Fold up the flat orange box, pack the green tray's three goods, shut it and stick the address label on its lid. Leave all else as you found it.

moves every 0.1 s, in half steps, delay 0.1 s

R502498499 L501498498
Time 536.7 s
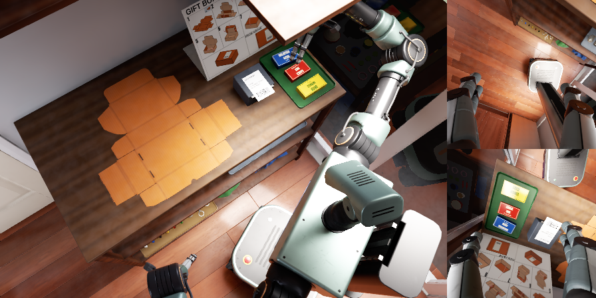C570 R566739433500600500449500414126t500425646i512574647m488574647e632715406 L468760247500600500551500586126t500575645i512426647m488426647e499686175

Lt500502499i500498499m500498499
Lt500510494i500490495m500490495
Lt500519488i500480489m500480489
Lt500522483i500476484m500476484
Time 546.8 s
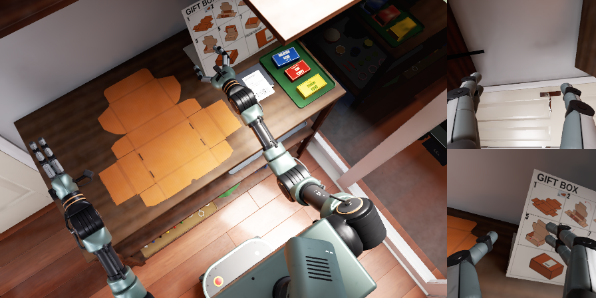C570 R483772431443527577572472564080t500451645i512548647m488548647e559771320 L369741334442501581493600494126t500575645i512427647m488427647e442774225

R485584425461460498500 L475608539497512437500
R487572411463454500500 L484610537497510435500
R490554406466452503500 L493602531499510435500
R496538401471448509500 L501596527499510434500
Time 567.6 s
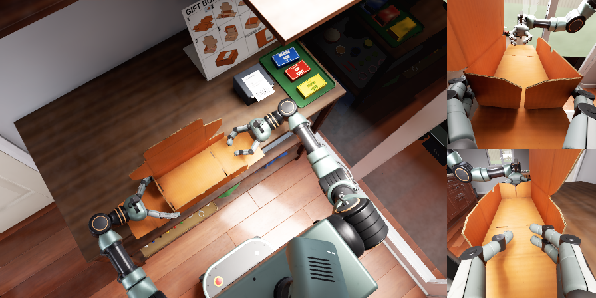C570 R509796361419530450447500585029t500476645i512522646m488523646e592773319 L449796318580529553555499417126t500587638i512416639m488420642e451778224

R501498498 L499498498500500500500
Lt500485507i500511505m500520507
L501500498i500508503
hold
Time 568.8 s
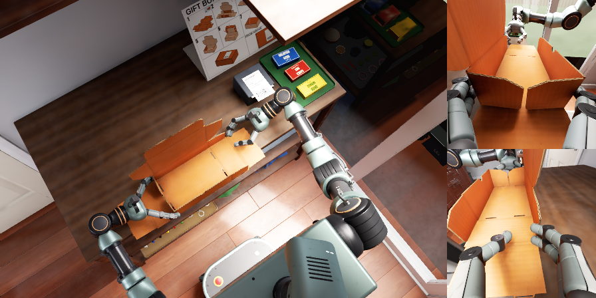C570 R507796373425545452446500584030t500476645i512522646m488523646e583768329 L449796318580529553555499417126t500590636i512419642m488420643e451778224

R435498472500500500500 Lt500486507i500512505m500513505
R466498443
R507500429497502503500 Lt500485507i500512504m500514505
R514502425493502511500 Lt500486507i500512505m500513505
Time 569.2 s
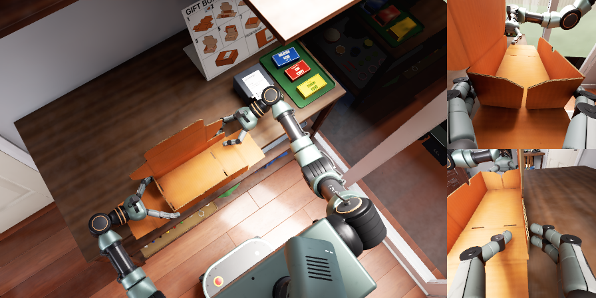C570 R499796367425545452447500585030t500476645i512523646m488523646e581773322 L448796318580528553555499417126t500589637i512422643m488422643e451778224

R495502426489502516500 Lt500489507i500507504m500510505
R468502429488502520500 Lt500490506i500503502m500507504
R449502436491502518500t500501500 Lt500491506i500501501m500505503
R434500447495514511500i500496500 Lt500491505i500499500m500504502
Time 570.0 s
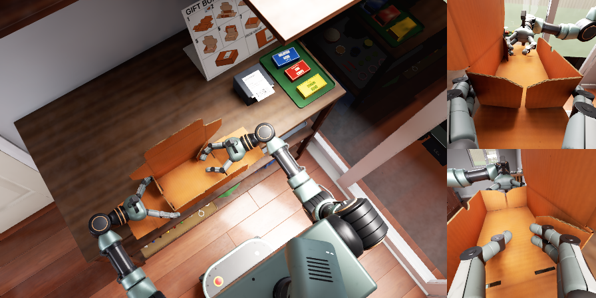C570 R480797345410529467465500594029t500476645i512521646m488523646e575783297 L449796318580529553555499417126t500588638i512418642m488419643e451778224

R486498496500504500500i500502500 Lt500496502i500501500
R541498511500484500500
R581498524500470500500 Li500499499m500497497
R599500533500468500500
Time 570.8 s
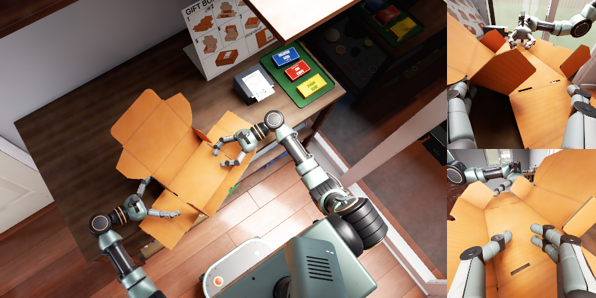C570 R501797354420529448446500584030t500476645i512523646m488523646e588776316 L449796318580529553555499417126t500584640i512417641m488418641e451778224

R593498517500490500500
R589500479
R572500443500498500500
R516498426
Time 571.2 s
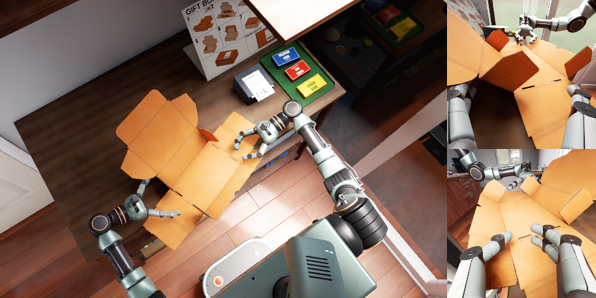C570 R520797354423530444441500581030t500476645i512523646m488523646e604772314 L449796318580529553555499417126t500584640i512416641m488418641e451778224

R457496438 Li500501500
R429498485
R431500533500498500500
R430500535
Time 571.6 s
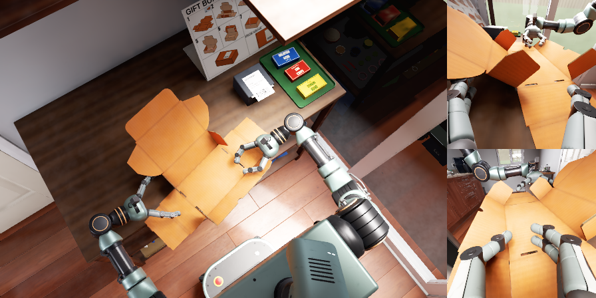C570 R512797346423529443441500581030t500476645i512523646m488523646e595776312 L449796318580529553555499417126t500584640i512417641m488418641e451778224

R428500512500498500500
R429498485500498500500
R430496466500496500500
R438496452502484501500
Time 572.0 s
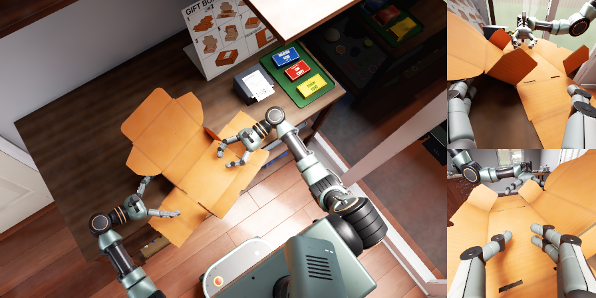C570 R497797348424529442439501579030t500476645i512523646m488523646e580778312 L449796318580529553555499417126t500584640i512417641m488418641e451778224

R447498442502472501500
R450498432500468500500
R454498434500472500500 Li500500501
R472496457501482498500
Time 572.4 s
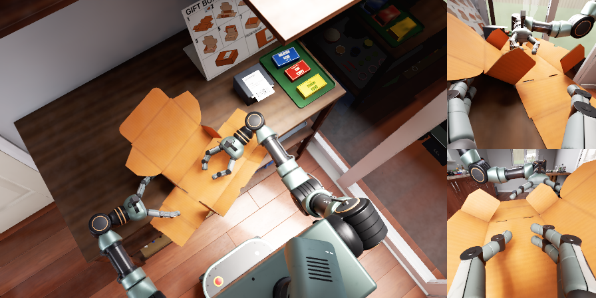C570 R485797335436529428425500566030t500476645i512523646m488523646e564778309 L448796318580529553555499417126t500584640i512417641m488418641e451778224

R492496483
hold
hold
Li500500499
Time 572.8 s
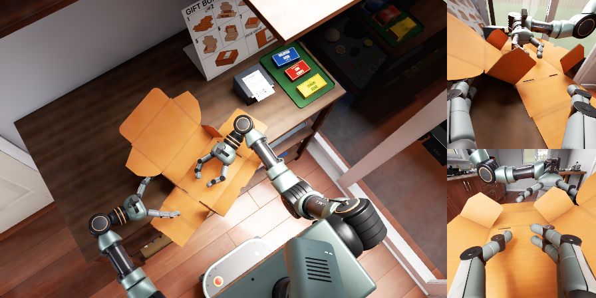C570 R483797331441529425422501562030t500476645i512523646m488523646e562778309 L449796318580529553555499417126t500584640i512417642m488418641e451778224

hold
R502500501507502498500t500491500i500509500m500509500 L506496502497498497500t500509494i500491493m500491494
R502502507518508495500t500490500i500510500m500510500 L517492507491492489500t500517486i500481488m500481488
R504502509525510490500 L526488511486488484500t500516487i500482489m500482489
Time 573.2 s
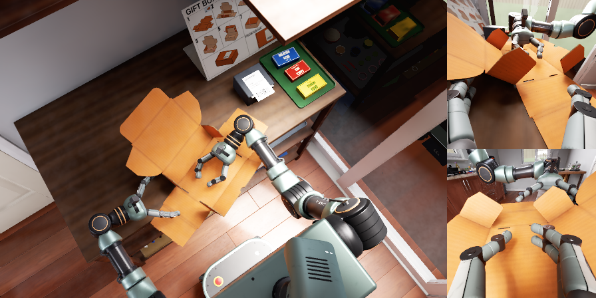C570 R483797332440533427423499563038t500472646i512527647m488527646e563778308 L449796318580528553556496417126t500589637i512413638m488413638e452779224

R506500510526510488500 L527488514484488481500t500510491m500489492
R504502509526510487500 L527488516484488481500i500496497
R501502511528510487500 L527488514484486481500
R500506508528510489500 L527488514484486481500
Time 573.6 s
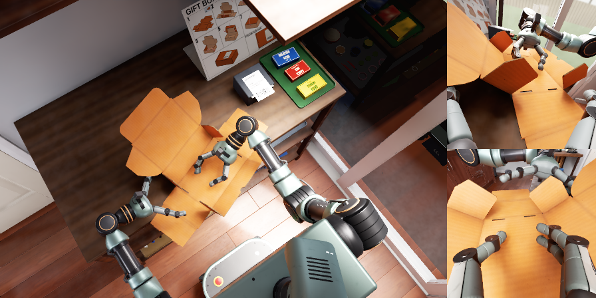C570 R483798334439552440427493568049t500466645i512533647m488533646e564780304 L455793322578524557562479424126t500602626i512398629m488399630e457781224

R502510509525510490500 L527488514484488481500
R502518507519508493500 L527488514484488481500
R501528502 L525486513484488481500
R501526498 L520490510487490486500
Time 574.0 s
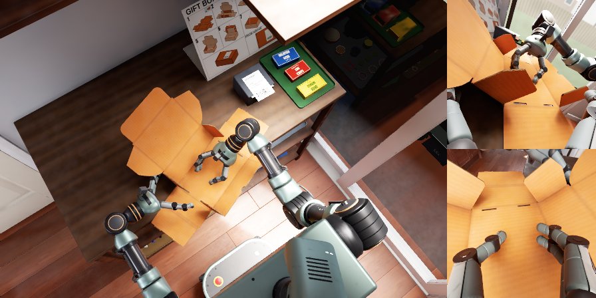C570 R483801337439564453431486571050t500466645i512533647m488533646e563781300 L460791325576520562564461434126t500602626i512397629m488400630e463782224

L511496507
R500526500t500499501
Li500501500
Rt500498502m500498501
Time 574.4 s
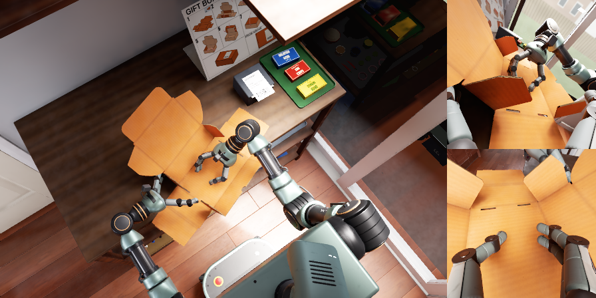C570 R483801336439563452431487571049t500467644i512533647m488534646e563780301 L463790326574519564565456438126t500602626i512397628m488400630e464782224

R502526501 L498498501500500500500
L502498501
L521490498497498497500i500498498
L541482495497496495500
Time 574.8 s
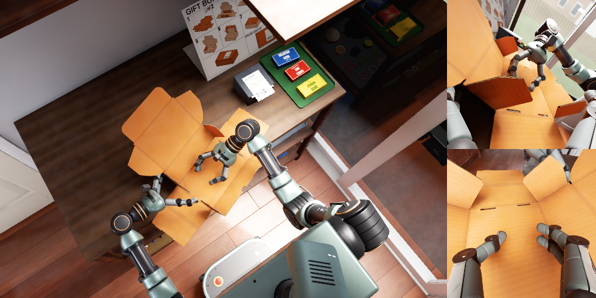C570 R483801337439563452431487571049t500466645i512533647m488533647e563780301 L463790326574519564565455438126t500602626i512400630m488400630e466783223

L542486482504496499500i500497498
L535500470514500504500i500497497
Rt500498502 L529516469522504512500i500497498
L526526474525504521500
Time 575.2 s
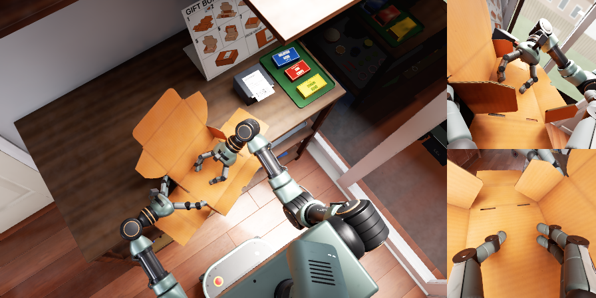C570 R483801337439563452431487571049t500466645i512533647m488533647e563781301 L471788321573516566566459437126t500602626i512398629m488400630e474785216

L521534483524504527500
L520538489521504529500i500502501
L514542495518502532500i500503502m500497498
L508544500514500533500i500503502
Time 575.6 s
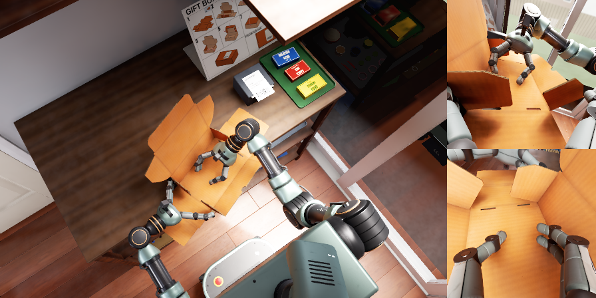C570 R483801337439563452431487571049t500466646i512533647m488533647e563780301 L475795317571519568571485431126t500602626i512396627m488399630e479785212

L504540507510494532500i500501501m500498499
Rm500499500 L504534516507490529500m500501500
Rt500497501 L506524524502480521500i500501501m500501501
Rm500499499 L509510527499472510500
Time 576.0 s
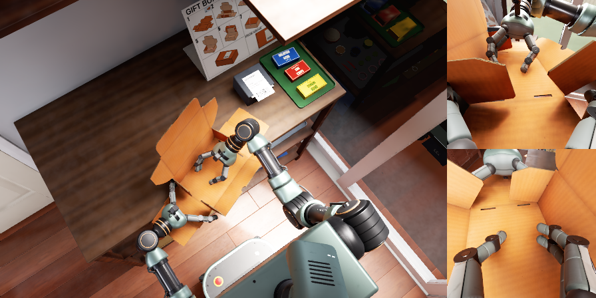C570 R483801337439563452431487571049t500466646i512533647m488533647e563780301 L476803319560529575576508436126t500602626i512396627m488398628e487785210

L507492519496480499500i500503502
Rt500497501 L502478509492492490500i500504503
L495468503492498485500
L494464500492500485500
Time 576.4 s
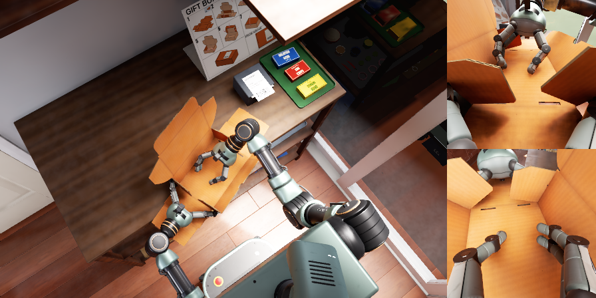C570 R483801337439563452431488571049t500466645i512533647m488533646e563780301 L476801321551530581584505445126t500602625i512398629m488397629e492784210

L496474501494500490500
L499488504
hold
Rm500500501 Li500500499
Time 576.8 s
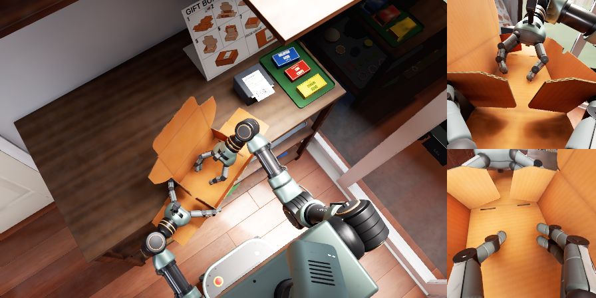C570 R483801337439563452431488571049t500466645i512533647m488533646e563780301 L476797320553529580584499445126t500602625i512399629m488397629e491784210

Li500501500m500505503
Lm500514508
Li500498499
Lm500511507
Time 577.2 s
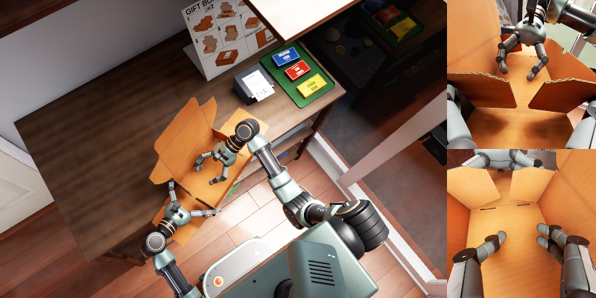C570 R483801337439563452431487571049t500466645i512533647m488533647e563780301 L476797320552529580584499445126t500602625i512401631m488407634e491784210

Lt500496503i500505503m500499499
Lt500488509i500515510m500506504
Lt500479513i500522513m500515507
Rt500496501 Lt500477513i500521512m500519509
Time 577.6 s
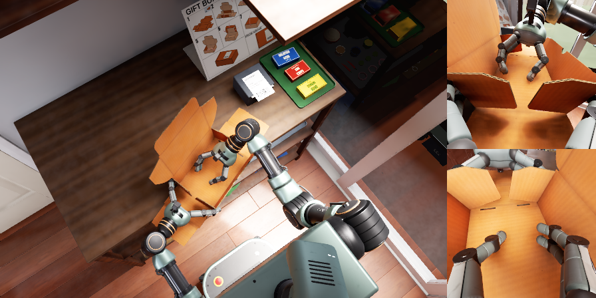C570 R483801337439563452431487571049t500466645i512533647m488533647e563780301 L476797320553529580584499445126t500598628i512404633m488410636e491784210

Lt500478512i500520510m500520508
R501526498502500499500t500496501 Lt500481510i500516506m500520508
Lt500482509i500513505m500521508
Rm500501500 Lm500521508
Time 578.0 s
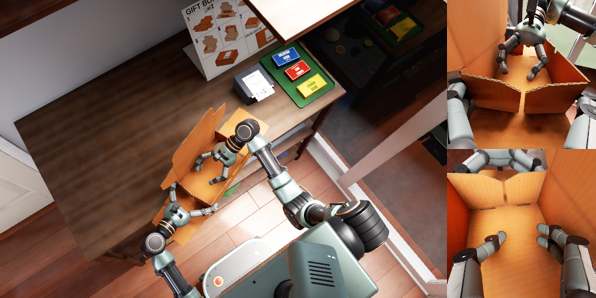C570 R483801337439564452431487571049t500466645i512533647m488533647e563780301 L475796320553529580584499445126t500586636i512419640m488419640e491785209

Lm500521508
R502524499 Lm500522508
R502508499 L502506507
R504486501m500501501
R514458510 L503506505
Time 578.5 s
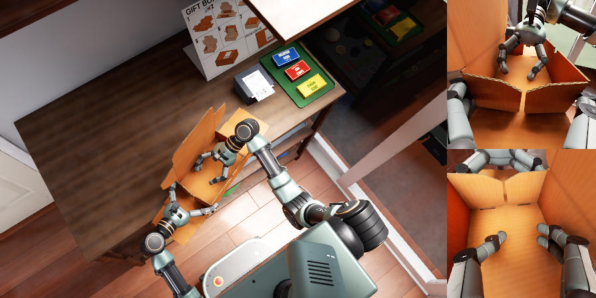C570 R484801337440564452431488571052t500464646i512533647m488534647e563781301 L475796320553529580584499445126t500587636i512420641m488420641e491785210

R526432519t500499500 L500506500m500523508
R528428518501506502500t500502499m500499499 L487506494500506500500
R522430516499512502500t500503499 L471506492500512500500
R524446513493512502500m500499500 L453506489498518499500
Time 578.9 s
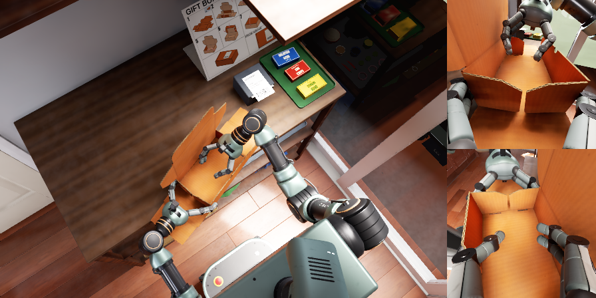C570 R489786341437564456434487574051t500465646i512533647m488533646e567779307 L473796320556529578581499442126t500587636i512420641m488420641e485785210

R530460512488514505500 L443506489498522499500t500481508i500509504m500524508
R540474507483514508500 L439506489500522500500
R548482501483514510500 L439508489500522500500
R554486494483514510500 L441506488498522499500
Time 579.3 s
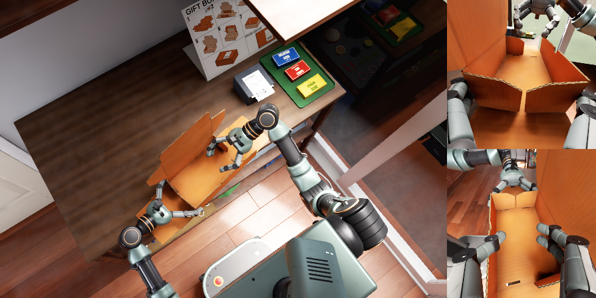C570 R496779343430556456443492582050t500465645i512533647m488533647e582779311 L461796318568529568571499430126t500588636i512420641m488420642e466784213

R555486490482512512500 L445506489498522499500
R557488489482508512500 L451506491498520499500t500482508i500508503m500525508
R559494489482506512500 L458506493498514499500
R554518498484498512500 L475506493498508499500
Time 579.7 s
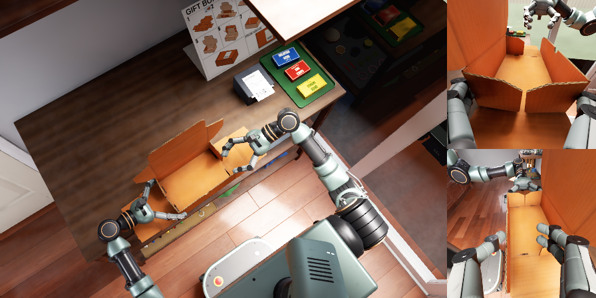C570 R509777341423545455449499586050t500466645i512533647m488533647e606773311 L451796317577529557560499420126t500588636i512420641m488421642e454780220

R546542506488492513500
R526558509491490512500
R513566506493488511500 Li500507503m500526508
R506566502493488511500
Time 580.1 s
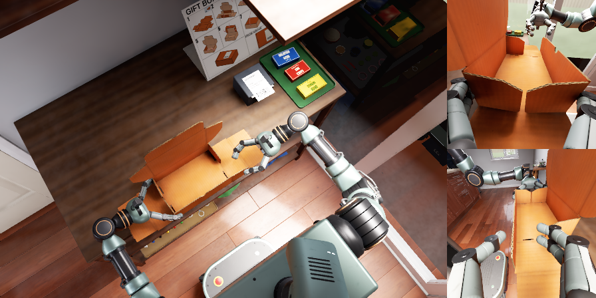C570 R515786342422535448445500583050t500466645i512533647m488533647e610772310 L450796317577529556559499419126t500588636i512421641m488421642e453780220

R504560501494490509500
R502540501 L499506498
hold
Li500506502m500527508
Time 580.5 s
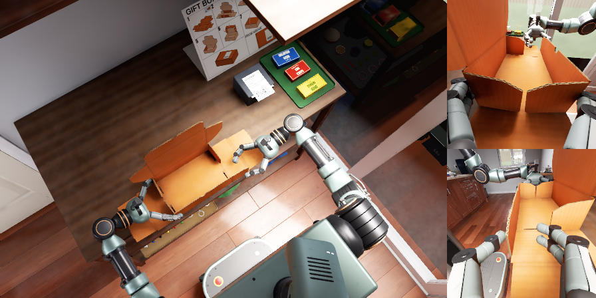C570 R516797343423529442440500580050t500466645i512533647m488533647e603776309 L450796317577529556559499419126t500588636i512421641m488421642e453780220

hold
R500498500t500497500i500503500m500503500
R497498510
R490498522t500498500i500503500
